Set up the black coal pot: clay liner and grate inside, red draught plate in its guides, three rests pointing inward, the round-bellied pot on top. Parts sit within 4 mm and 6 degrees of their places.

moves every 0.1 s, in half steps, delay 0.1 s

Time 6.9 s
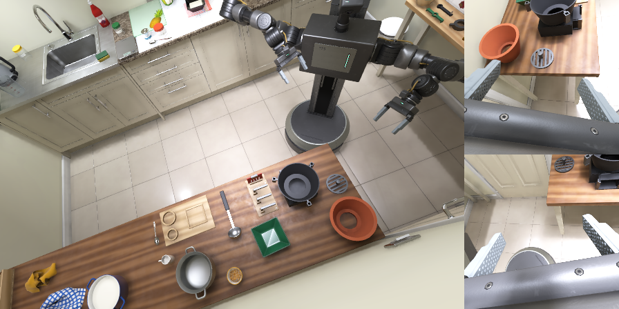C563 R539751469547566442419507442110e460705554 L628767395435557450471543586110e730748437

hold
R500496500 L500496500
R500486500e500486500 L500486500e500486500
R500472500e500472500 L500472500e500472500
R500458500e500460500 L500458500e500460500
R499450502e500456503 L500450500e498454499
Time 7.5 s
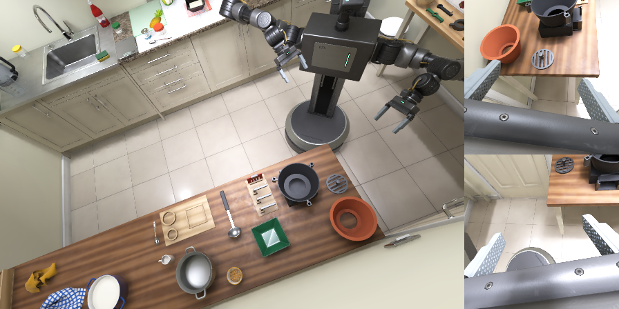C563 R539748469547566442419507442110e460703554 L628765395435557450471543586110e730746437

R500446500e500452503 L499446502e497450498
R500450500e500452500 L499450502e498452499
R500452500e500452500 L500450500e500452500
R500454500e500454500 L500454500e500454500
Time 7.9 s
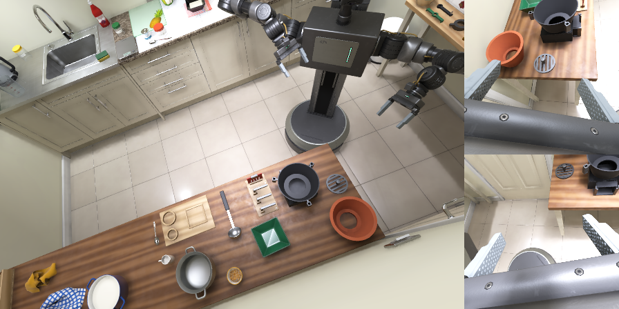C563 R539738469547566442419507442110e461694554 L628754395435557449471543586110e730736437

R500452500e500454500 L500452500e500454500
R500456500e500456500 L500456500e500456500
R500456500e500456500 L500456500e500456500
R500458500e500456500 L500458500e502458501
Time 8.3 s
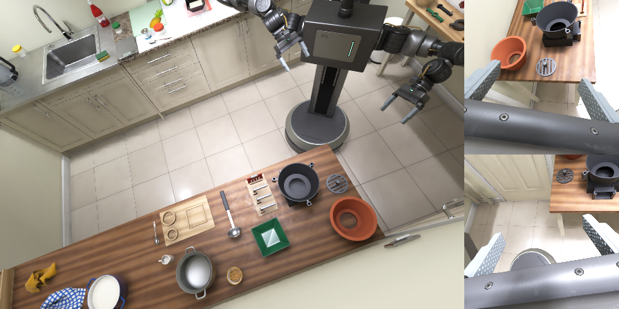C563 R539728469547566442419507442110e461684554 L628745395435557450471543586110e730727437

R500456500e500456500 L500456500e500456500
R502456501e500456500 L502456501e500456500
R502458501e500458500 L502458501e500458500
R499460502e500458500 L500460500e500460500
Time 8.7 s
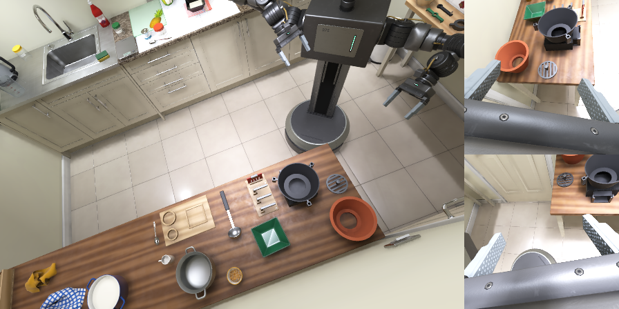C563 R539719469547566442419507442110e461676554 L628736395435557450471543586110e730718437

R499466502e498458499 L500464500e502460501
R500474500e498464496 L500474500e503466502
Le502480504
hold
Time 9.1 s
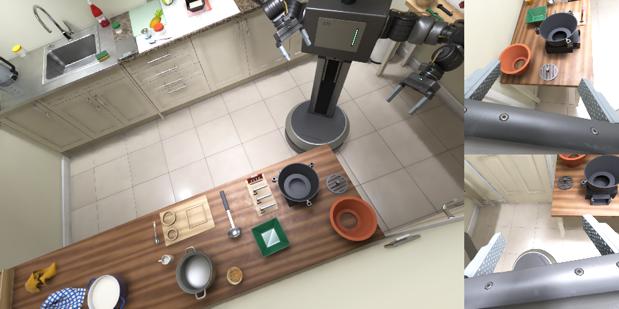C563 R539713469547566442419507442110e460667554 L628729395435557449471543586110e730710437

hold
hold
hold
B500500499
B502500493
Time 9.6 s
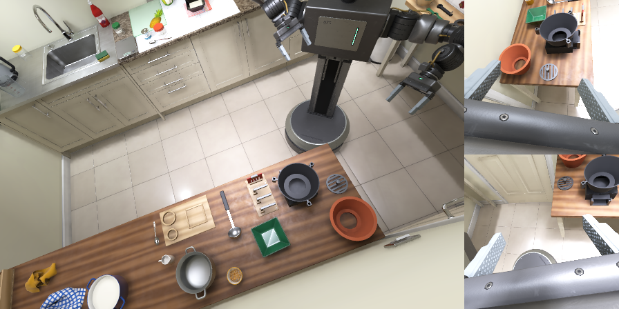C563 R539712469547566442419507442110e460667553 L628729395435557450471543586110e730710437

B505500482
B509500468
R494500498e509488511 L492500497 B512500455
Re513484517 B515499444
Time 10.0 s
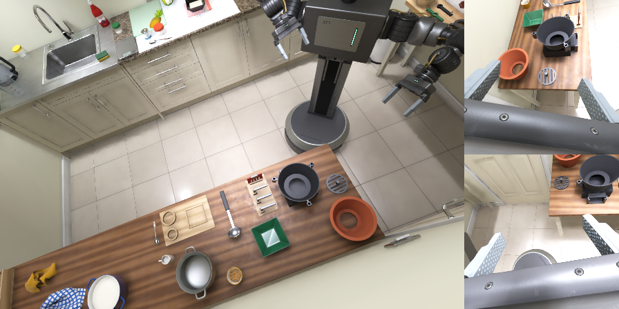C563 R536712470544566439416507446110e460667559 L621729392433557453475543587110e724710429

B518499435
R498500503e510490510 B520499429
Re511488508 L497498500 B520499427
B521498424
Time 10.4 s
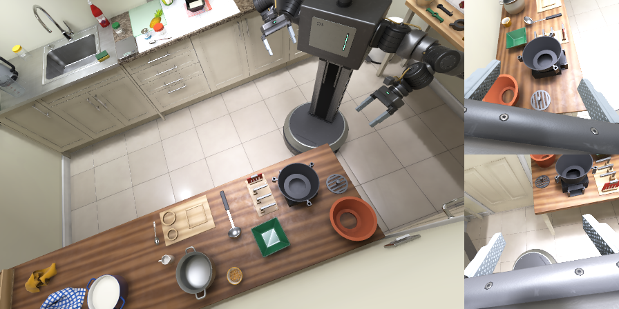C563 R520712478532566432408507463110e465664581 L589729385425557466492543590110e698709402

L499500502 B520498425
B520499428
B518499435
B516499442
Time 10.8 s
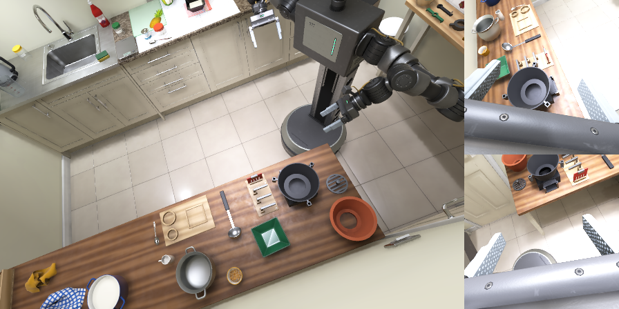C563 R504712491516566427402507484110e475663604 L550729385419557484512543590110e661709377

B513499452
Re491508496 L504498501 B510499464
Re486512495 L506498499 B507500477
R504500498e485514494 L506498499 B503500490
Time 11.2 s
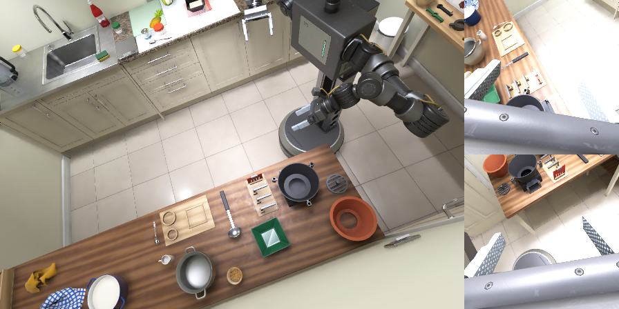C563 R495712502505566425400507499110e483664617 L525729390418557496525543587110e633709366

Re479518492 L506498499 B506500499
B515500504
B527500507
B538500509
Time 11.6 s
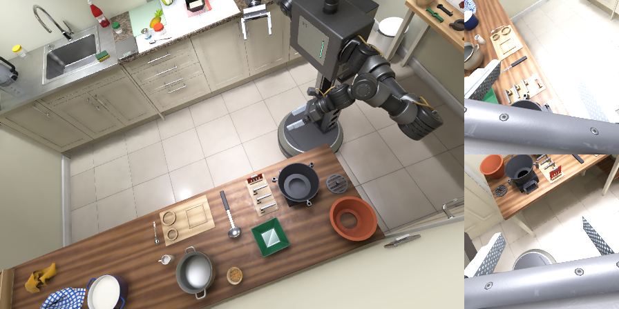C563 R493712502504566425400506501110e478667616 L522728389418557497526543586110e628709363

R486504492 B547500511
B556500513
B560501515
B564501515
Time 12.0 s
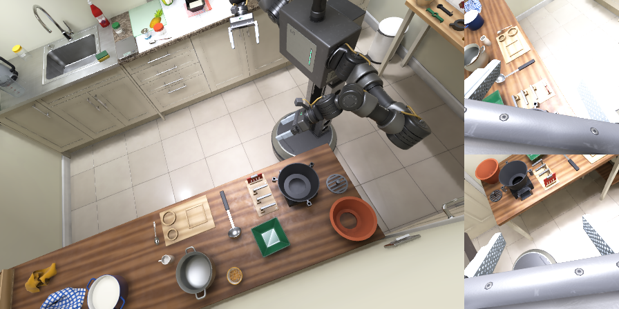C563 R475712488506566425400507498110e458667603 L508729377418557495524543587110e616709354

L503500500 B567501514
B566501513
B563501514
B559501512
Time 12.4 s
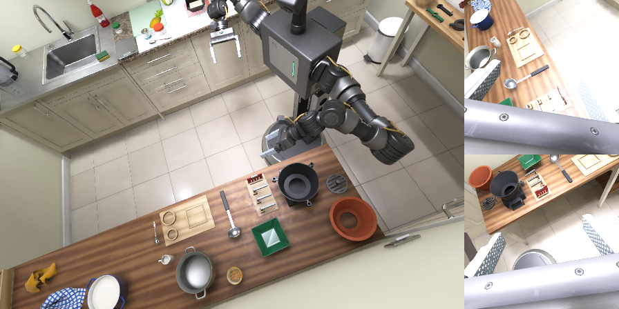C563 R453712468510566426400507493110e431667582 L491729359418557491520543588110e599710341

B553500510
B543500509
B533500508
B522500506
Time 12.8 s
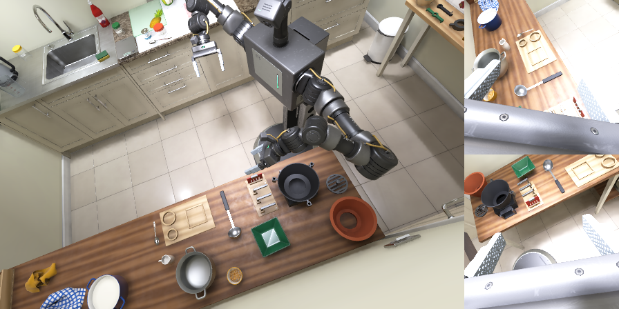C563 R435712452512566426401507490110e410667565 L476729343419557489517542589110e586710330

B510500503
B502500503
B499500509
B499500517
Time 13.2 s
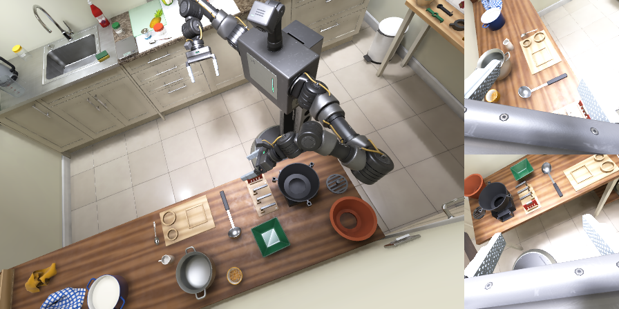C563 R431712447513566426401507489110e403667560 L473729339419557487516542589110e583710327

B499500526
Re509492501 L499502494 B500500533
B500500541
B499500548
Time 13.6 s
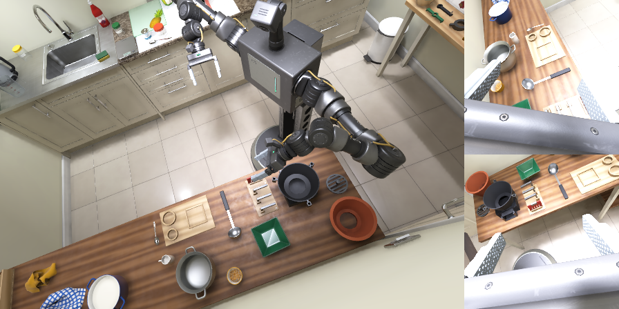C563 R434712441518566427402507482110e399666551 L484729337420557481510543590110e594710332

R504498501 B499500555
L503498502 B499500560
Re494506495 B499500567
R500502497 L501502498 B499500571
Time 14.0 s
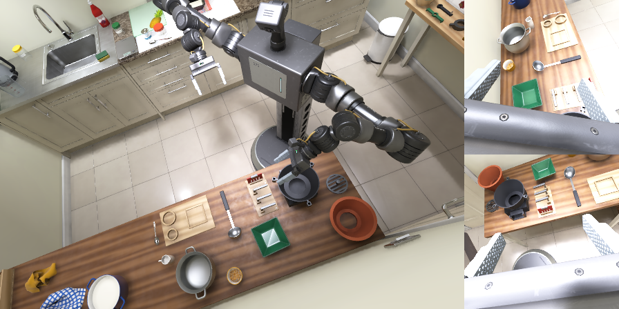C563 R441712428530566431406507466110e389666531 L508729333424557469495543590110e617710346

B499500575
B499500578
B498500581
B498500583
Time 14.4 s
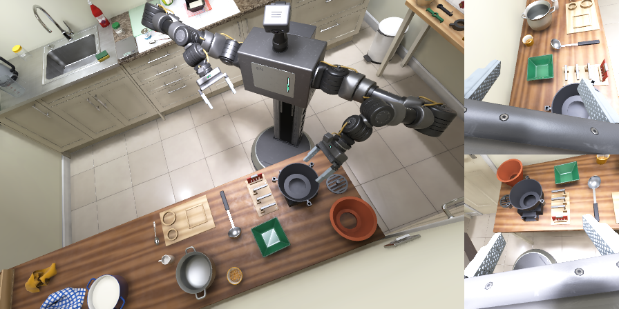C563 R455712411544566440416507446110e380667499 L540729333433557453475543587110e644710370

L502498501 B499500583
B499500583
B499500583
B499500582
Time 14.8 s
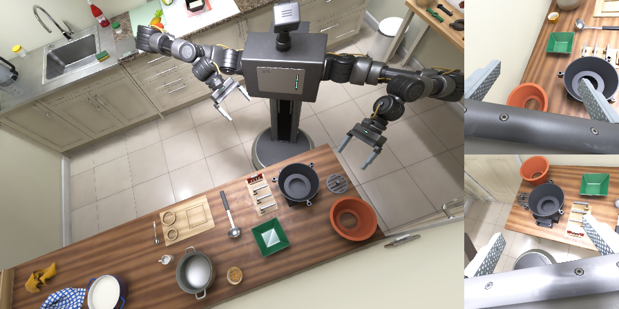C563 R474712396558566452432507427110e380667464 L577729342446557438454543578110e668710405

B499500581
B498500577
B498500573
B499500568
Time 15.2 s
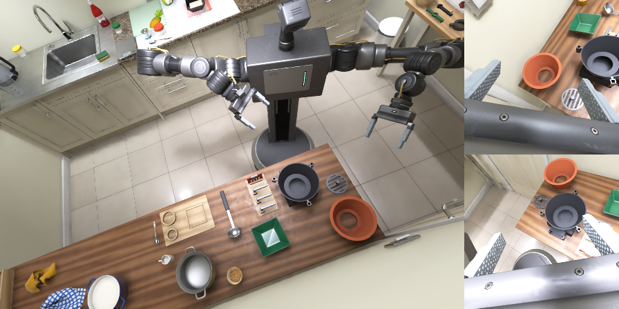C563 R495712387568566468451507413110e388667430 L608729359463557427437543565110e681710442

L497500500 B499500563
B499500558
L498500499 B499500550
B500500544
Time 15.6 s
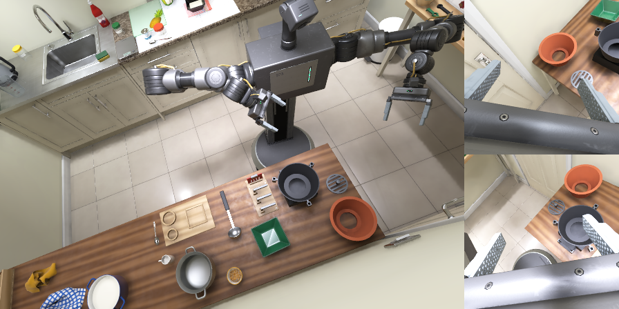C563 R513712384572566481469507405110e399667406 L629729378478557421426543552110e685710473

L498500499 B500500537
B499500530
B499500521
R497498500 L497498500 B500500513
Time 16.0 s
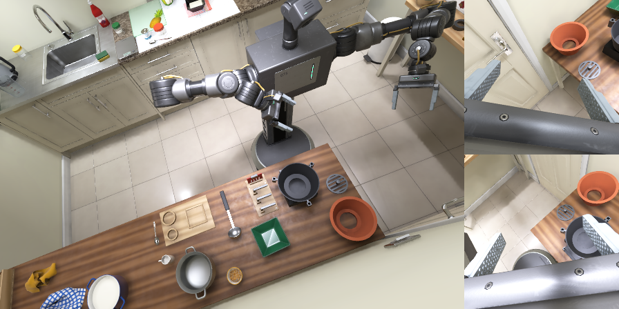C563 R524712384574566490480507402110e409667392 L640729391487557419420543543110e685710492

L497498498
R497500498
hold
hold
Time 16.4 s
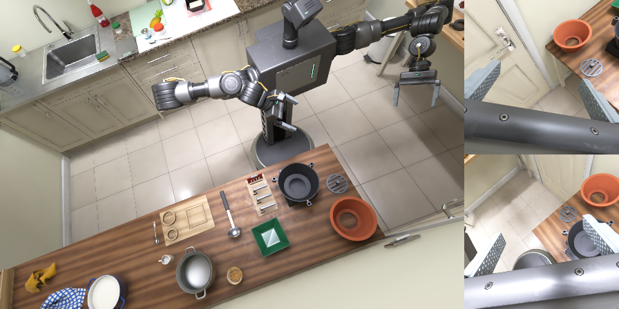C563 R526712384574566491483507402110e411667389 L642729393489557418419543541110e685710495

hold
hold
R509522477502504501460 L491522474504496505460
R519546450506508502460 L480548442506492512460
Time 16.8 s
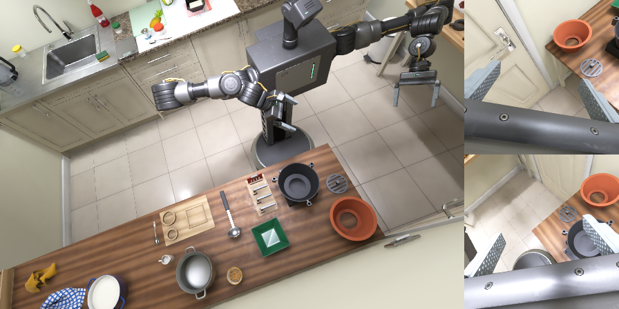C563 R526712384574566491482507402110e411667389 L642729393489557418419543541110e685710495

R532572422512514504460 L471572413512486521460
R537584408515518506460e557512438 L468584398517482527460
R537588404515524506460e564512438 L464590396519476531460
R537588408515526506472e567518437 L464590400520472534461
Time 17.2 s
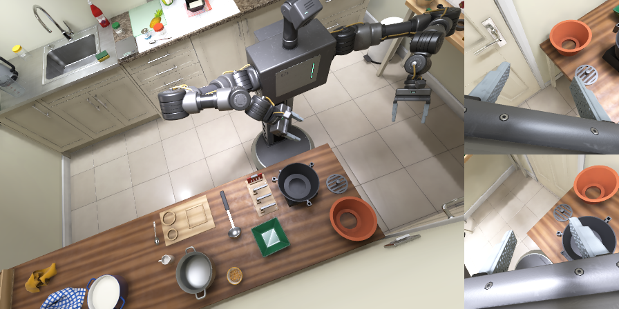C563 R531724371572569490474513404068e419669379 L637741379488562422412529536079e685710477

R536586412517528507500e569524439 L463586404522468535500
R535588410518532506500e574528442 L461588403525466538500
R536588405518534506500 L462588399525464538500
R537588404518536506500 L465588398525464538500
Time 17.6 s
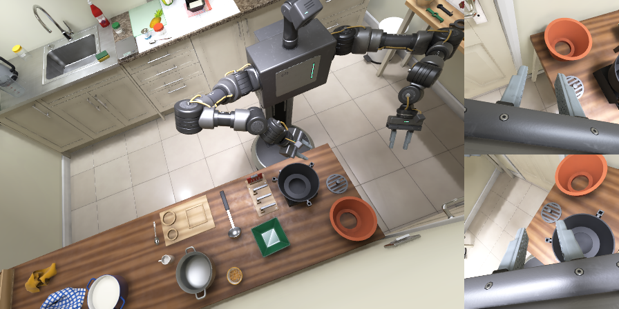C563 R539742353566574485456522413040e433673367 L629759359488570430402502519040e679715452

R538588406518536506500 L465588398524462535500
R537586408516536504500 L465586401524462532500
R535586410514536505500e581546460 L464586403522464528500
R535586407514536505500e583548464 L464590406521468525500
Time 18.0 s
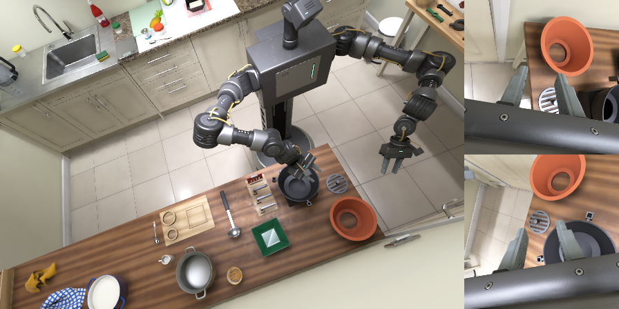C563 R546760334559578480436530429040e448682357 L622777339486578440403477493040e668723430

R538586406513536502500e582554468 L469596416518472520500
R539586405512534501500e578566470 L477598432514476515500
R538588409509532501500e570588471 L488586459507484510500
R535590414509528501500e571592477 L496564482
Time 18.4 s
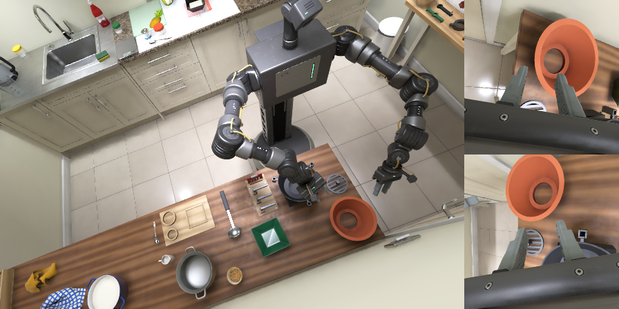C563 R553778316551582475421534449040e464693350 L616796322485584448411466470040e651732414

R530596428507524500500e568588485 L501534496
R525592441503520500500 L500510500498500499500
R515578466501514498500
R506558485
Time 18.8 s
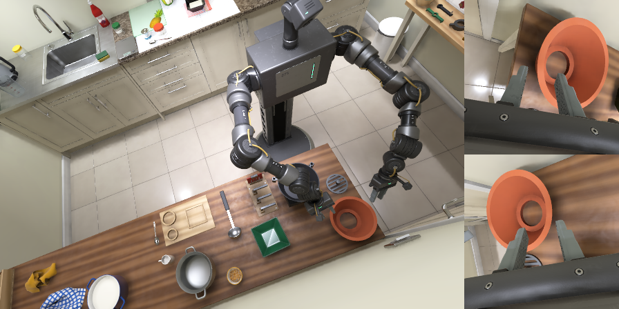C563 R559797301546584471413535465040e477710347 L615804319485584448413464467040e648737412

R501530496
hold
L502500501
hold
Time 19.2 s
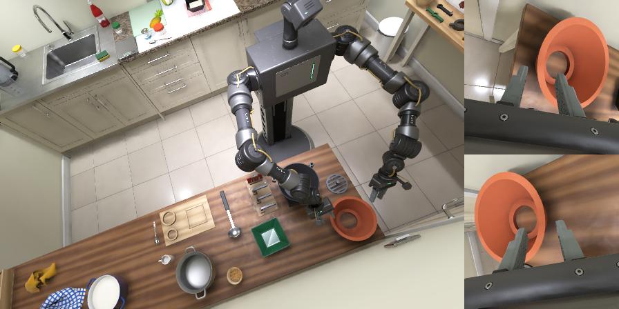C563 R560805299546584470413536468040e480717346 L615804319485584448412464467040e648737412

hold
hold
R513524489 L494522484
R526546481502500501500 L491544469
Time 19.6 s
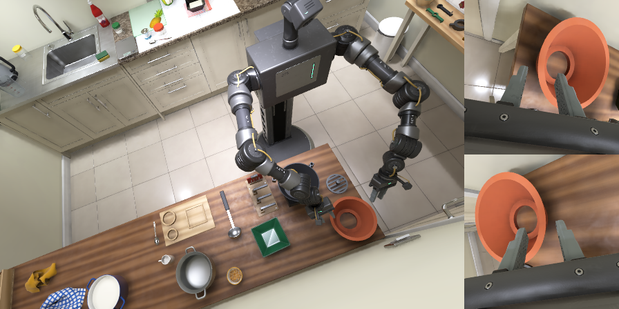C563 R560804299546584470413536468040e480717346 L615804319485584448412464467040e648737412

R534564477 L489562460
R533562475 L491560461
R527552483 L491550471
R520532490 L492532480
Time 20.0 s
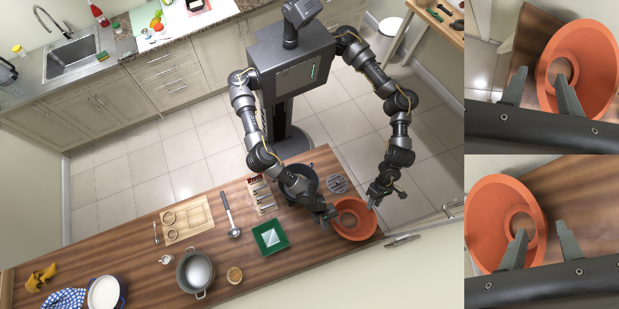C563 R567817294545584471412536468040e489726348 L613816312485584448412464467040e639742407

R508514496 L495514489
hold
hold
hold
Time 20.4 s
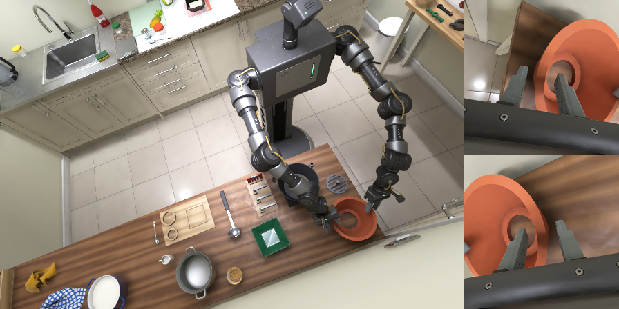C563 R568819293545584471412536468040e494731350 L612819310485584448412464467040e633744405

R500500500500500500460 L500500500500500500460
hold
hold
hold
hold
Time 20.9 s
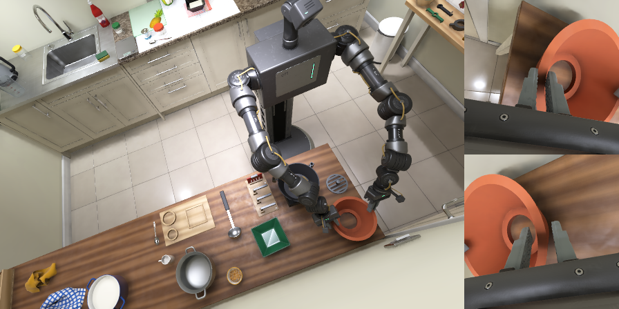C563 R568820293545584471412536468022e494731350 L613819310485584448412464467012e633744405

hold
hold
hold
R500486500 L500486500
R500462500 L500462500
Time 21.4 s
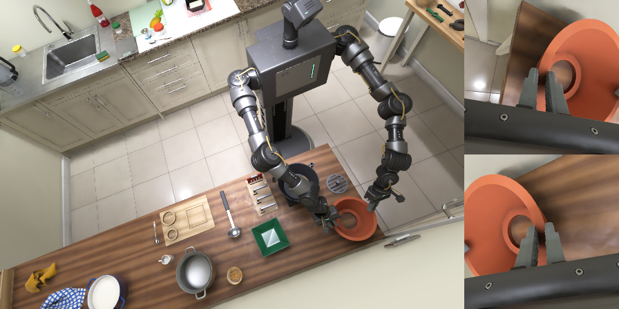C563 R568819293545584471412536468011e494731350 L613819310485584448412464468012e633744405

R500428500 L501426498
R500396503 L500396500
R498376506496498499500 L499374504
R498372506e480412498 L499372504
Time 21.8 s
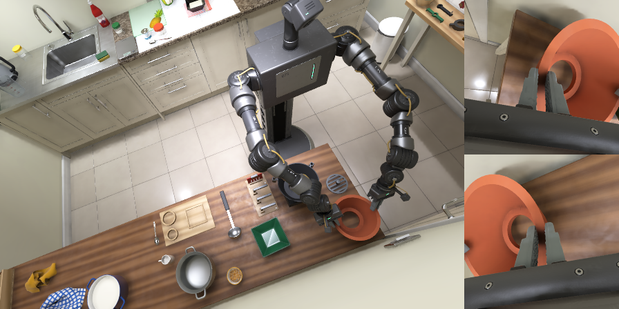C563 R568806293544585471412536469011e492723348 L613806309485584448412464468012e636738405

R499378504e483412503 L500376503
R499388502 L502384501
R499400502 L501398498
R498422503 L500418500
